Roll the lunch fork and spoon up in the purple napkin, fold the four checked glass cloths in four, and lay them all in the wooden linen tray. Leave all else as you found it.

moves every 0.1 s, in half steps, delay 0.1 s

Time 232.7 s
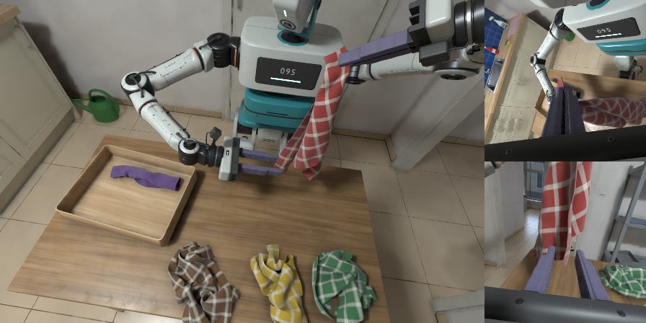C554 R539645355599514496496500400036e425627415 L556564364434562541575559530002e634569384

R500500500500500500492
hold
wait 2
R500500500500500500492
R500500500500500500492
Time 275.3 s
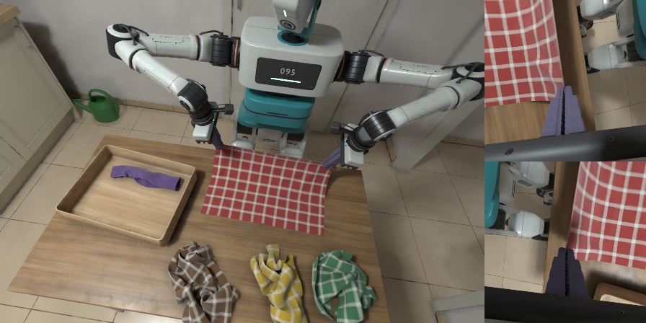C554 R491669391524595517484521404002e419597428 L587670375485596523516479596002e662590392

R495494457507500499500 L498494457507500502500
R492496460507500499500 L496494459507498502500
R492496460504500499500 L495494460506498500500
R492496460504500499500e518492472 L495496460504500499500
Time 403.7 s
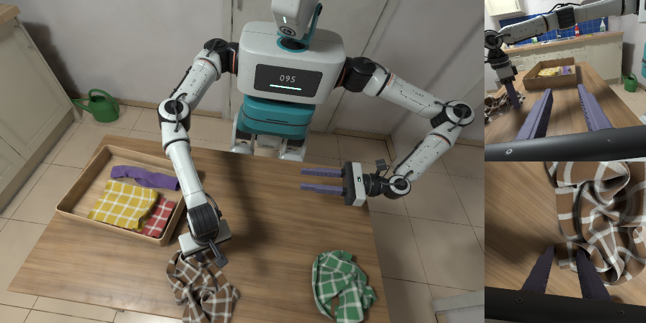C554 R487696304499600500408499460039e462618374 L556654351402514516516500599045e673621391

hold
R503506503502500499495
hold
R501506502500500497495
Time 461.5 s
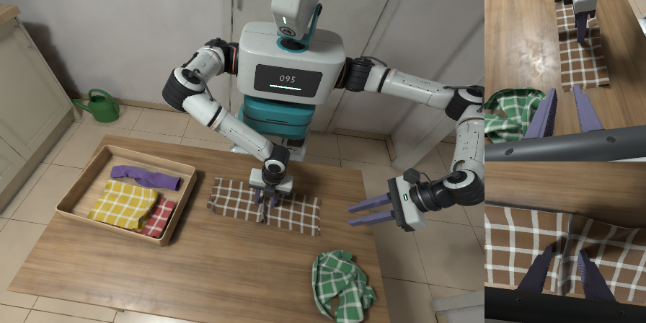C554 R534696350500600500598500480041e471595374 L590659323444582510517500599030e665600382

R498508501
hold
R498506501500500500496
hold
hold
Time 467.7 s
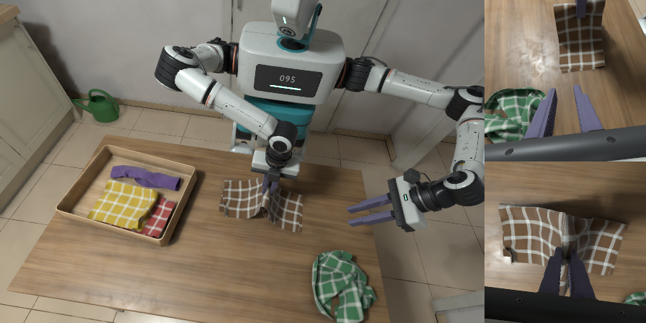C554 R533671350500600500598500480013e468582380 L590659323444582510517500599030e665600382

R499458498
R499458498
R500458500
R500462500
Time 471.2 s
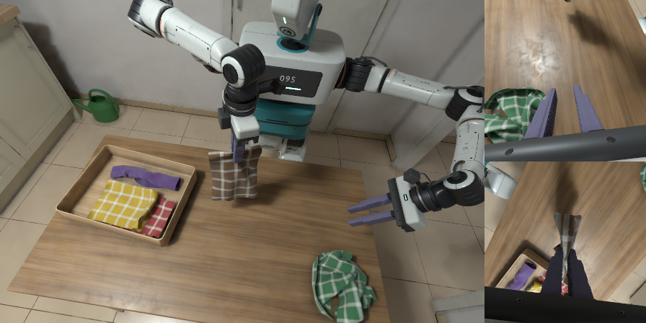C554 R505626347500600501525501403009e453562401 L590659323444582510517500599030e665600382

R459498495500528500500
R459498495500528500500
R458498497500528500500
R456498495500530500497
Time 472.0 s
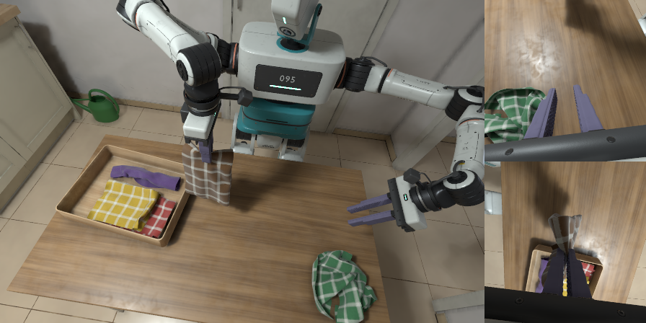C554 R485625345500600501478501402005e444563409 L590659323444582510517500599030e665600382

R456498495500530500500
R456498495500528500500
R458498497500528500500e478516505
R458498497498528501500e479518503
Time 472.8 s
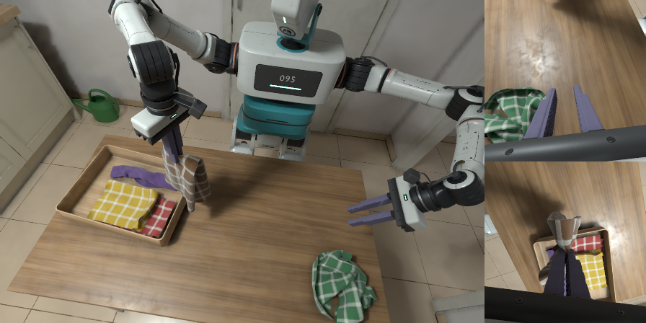C554 R465624343500600501438501422004e437566413 L590659323444582510517500599030e665600382

R450500500500528500500e478520505
R448502500501530502500
R445504500500530503500
R444502503500528503500
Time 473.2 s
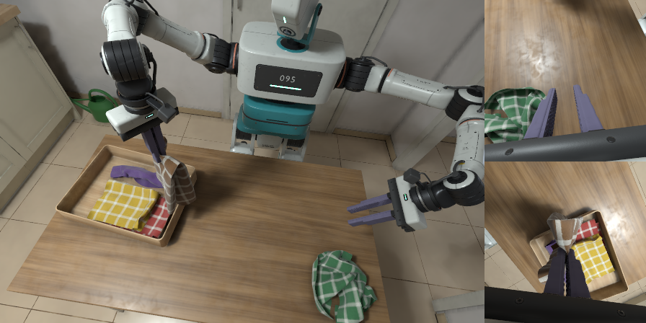C554 R454625343500600501422500438004e433570414 L590659323444582510517500599030e665600382

R443502504498528501500
R442502502498530501500
R441502505500530503500e482520507
R441502505500528503500
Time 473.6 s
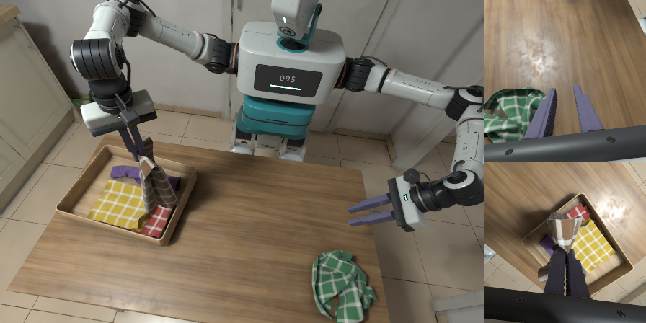C554 R441625344499600500410499457004e430573417 L590659323444582510517500599030e665600382

R442504502500528503500
R443502504500530503500
R441502505500530503500
R441504505500528503500
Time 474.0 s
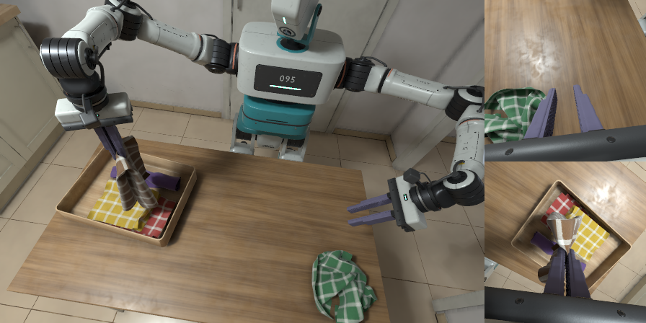C554 R428626345497600500403498478004e427575418 L590659323444582510517500599030e665600382

R441506505500528503500
R441506505500528503500e489518499
R441508508500526503500e489518499
R440510509500522506500e493510504
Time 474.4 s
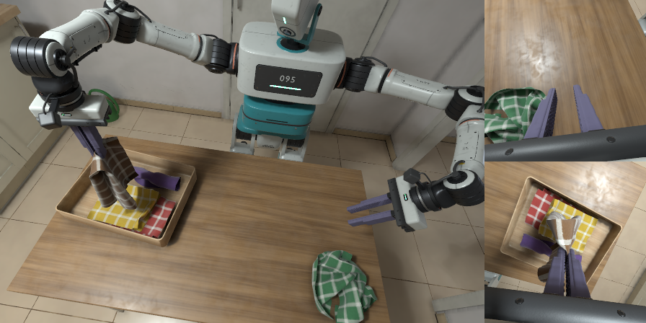C554 R415627346496600501400496499004e425578418 L590659323444582510517500599030e665600382

R440510509499518508500
R441512511501516510500
R439514512501516510500e490518501
R444512511501516510500
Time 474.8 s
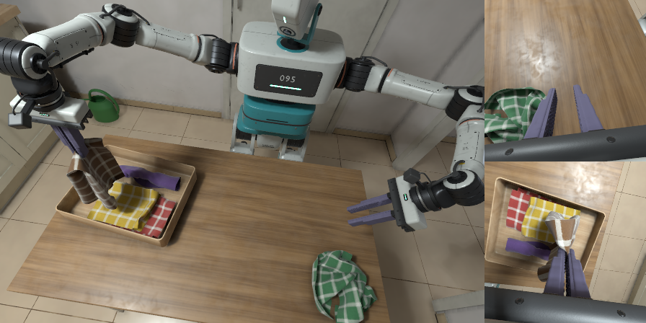C554 R402630348491600502401491513004e424581418 L590659323444582510517500599030e665600382

R465508509
hold
hold
R502498499500502500500
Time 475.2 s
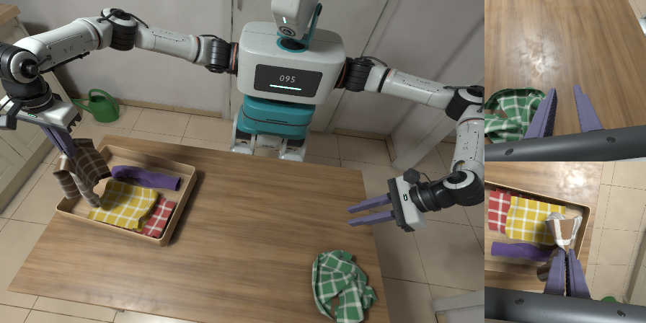C554 R396631350488599503402487518004e423582418 L590659323444582510517500599030e665600382

hold
hold
R500500500
R498500501
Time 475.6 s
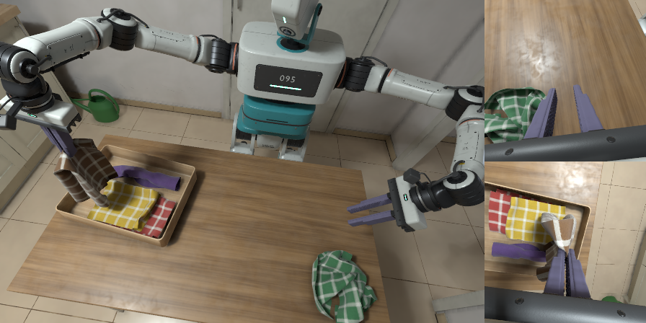C554 R396631350488599503403488519004e423582418 L590659323444582510517500599030e665600382

R478506505500506503500
R457510511501512507500
R462510508502510506500
R484504503
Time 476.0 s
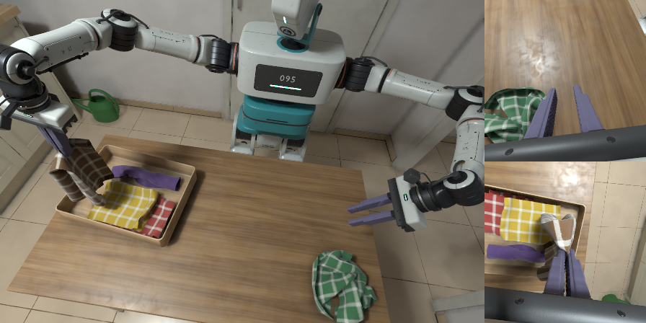C554 R390632351485599504404485524004e423583417 L590659323444582510517500599030e665600382

hold
R500498500498500501500
R500500500
hold
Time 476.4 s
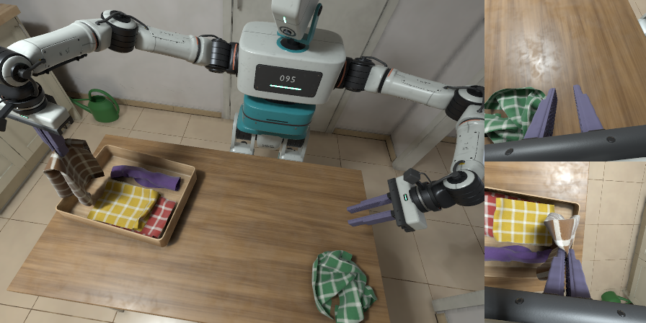C554 R389633351484599504404484525004e423583418 L590659323444582510517500599030e665600382

hold
hold
hold
hold
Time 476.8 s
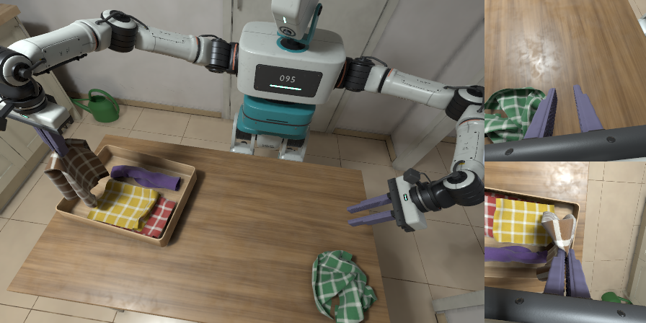C554 R389633351485599504404484525004e423583418 L590659323444582510517500599030e665600382

hold
hold
hold
hold
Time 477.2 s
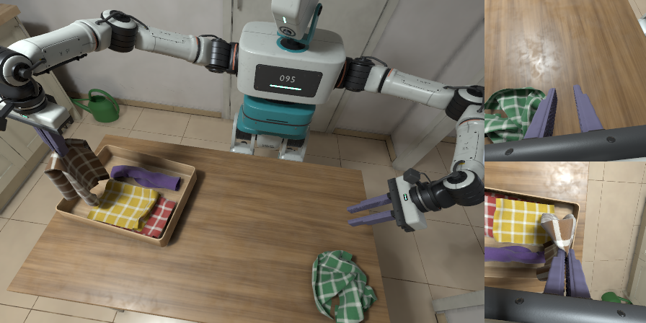C554 R389633351485599504404484525004e423583418 L590659323444582510517500599030e665600382

hold
hold
hold
hold
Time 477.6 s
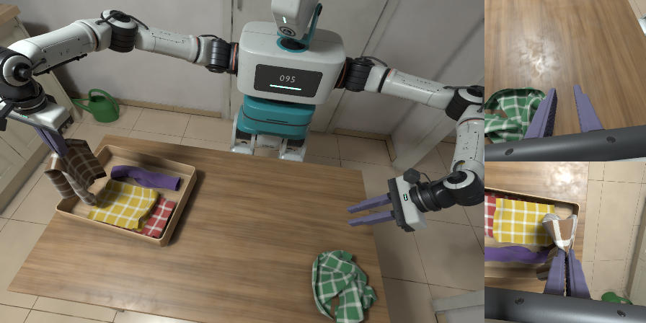C554 R389633351485599504404484525004e423583418 L590659323444582510517500599030e665600382

hold
hold
hold
hold
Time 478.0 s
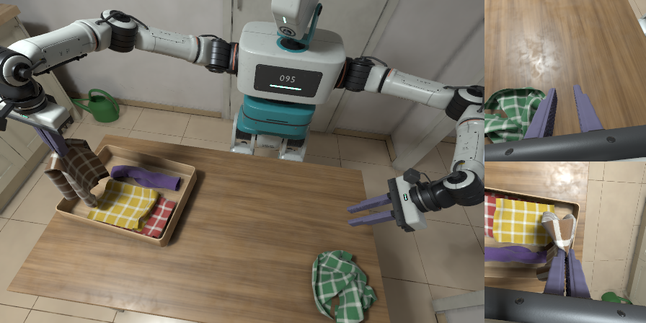C554 R389633351485599504404484525004e423583418 L590659323444582510517500599030e665600382

hold
hold
hold
hold
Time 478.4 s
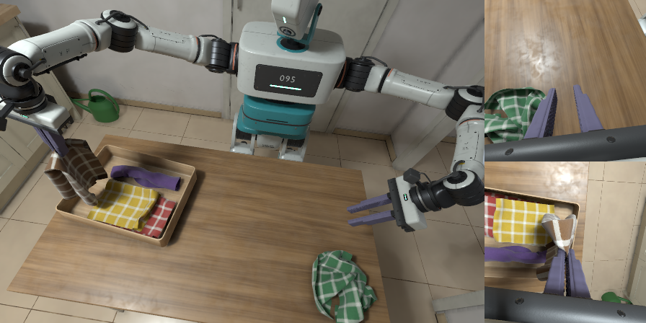C554 R389633351485599504404484525004e423583418 L590659323444582510517500599030e665600382

hold
hold
hold
hold
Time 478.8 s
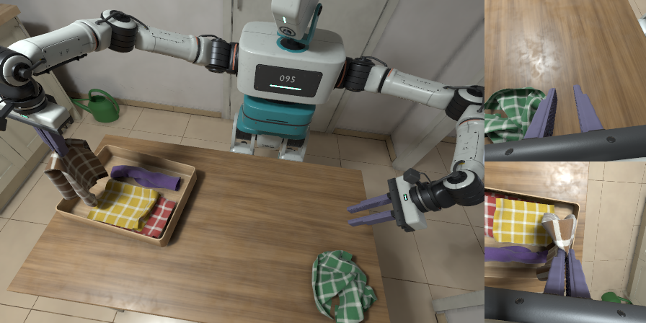C554 R389633351485599504404484525004e423583418 L590659323444582510517500599030e665600382

hold
hold
hold
hold
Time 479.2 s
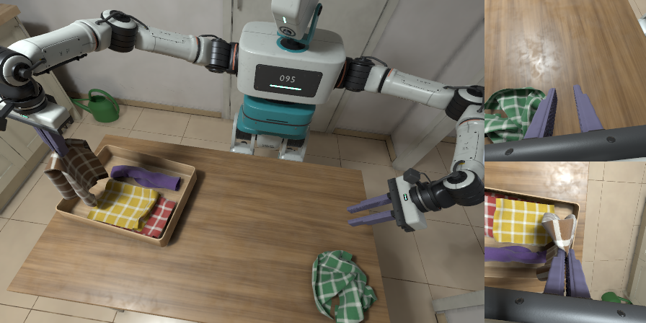C554 R389633351485599504404484525004e423583418 L590659323444582510517500599030e665600382

hold
hold
hold
hold
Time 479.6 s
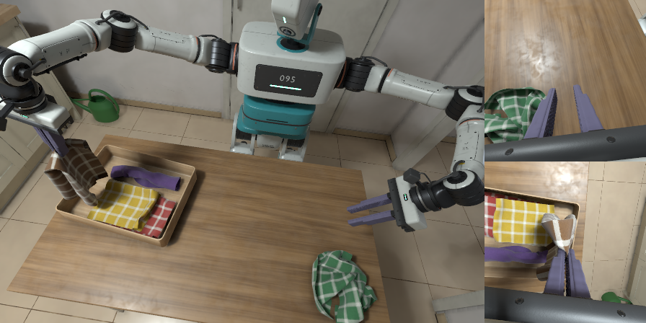C554 R389633351485599504404484525004e423583418 L590659323444582510517500599030e665600382

hold
hold
hold
hold
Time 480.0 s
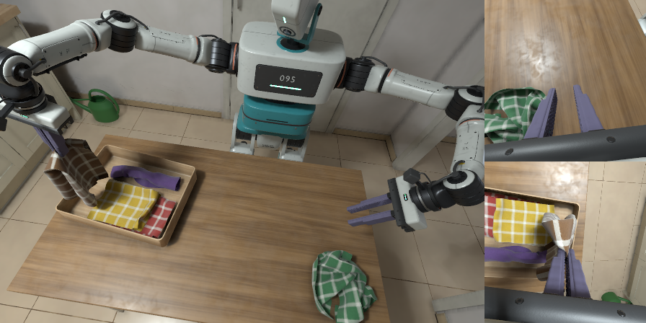C554 R389633351485599504404484525004e423583418 L590659323444582510517500599030e665600382

hold
hold
hold
hold
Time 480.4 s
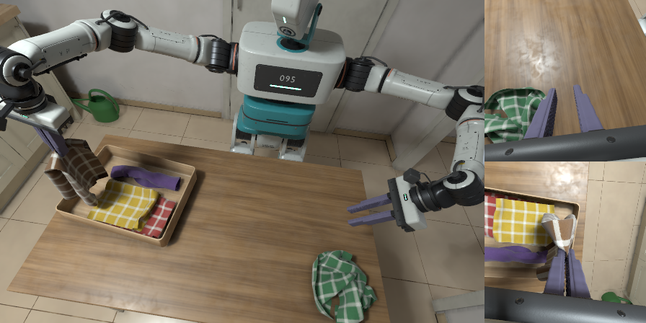C554 R389633351485599504404484525004e423583418 L590659323444582510517500599030e665600382

hold
hold
hold
R491510502
R484520503500500497500
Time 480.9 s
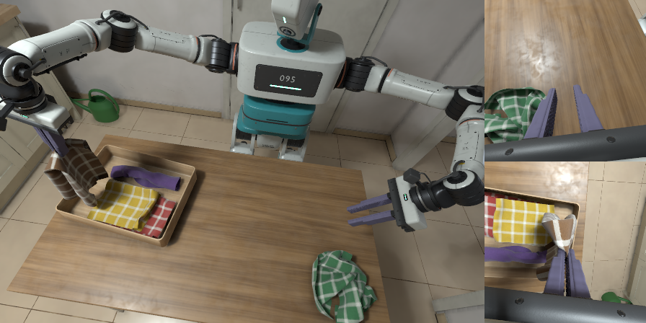C554 R389633351485599504404484525004e423583418 L590659323444582510517500599030e665600382

R483526504e490522501
R484524503
R485526505
R490526503
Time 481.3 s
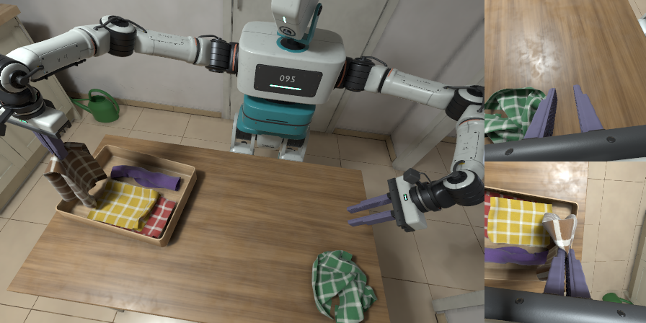C554 R385638352486599504404485525004e421587418 L590659323444582510517500599030e665600382

R497526500499500498500
R503526497
R510526497
R515524495
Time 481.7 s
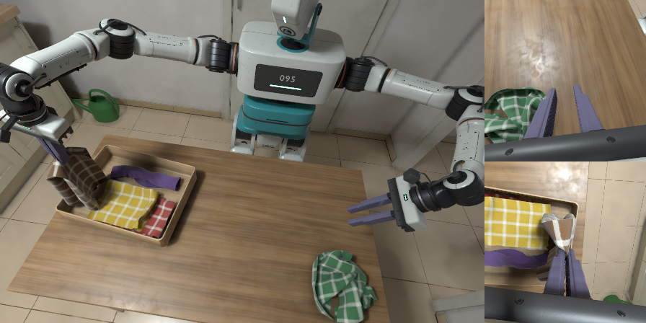C554 R385644352487599504404486525004e419590419 L590659323444582510517500599030e665600382

R517520496
R520518496501500502500
R525516495500500503500
R526514494500500503500
